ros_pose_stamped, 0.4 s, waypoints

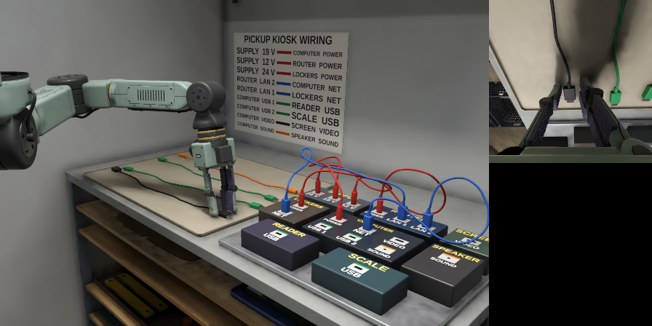R 641 -94 827, -1 -19 -98, 100 -3 0, 31. Base. Camera 36 -839 1207, 65 71 -28, 74 -67 -1
pose: {position: {x: 0.6412, y: -0.0943, z: 0.8269}, orientation: {x: 0.715, y: 0.693, z: -0.068, w: 0.065}}
gripper: {position: 0.0313}
base: {forward: 0.0000, left: 0.0000, turn_left: 0.000}

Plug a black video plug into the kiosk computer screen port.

pose: {position: {x: 0.6412, y: -0.0943, z: 0.8251}, orientation: {x: 0.715, y: 0.693, z: -0.068, w: 0.065}}
gripper: {position: 0.0142}
base: {forward: 0.0006, left: 0.0000, turn_left: 0.000}
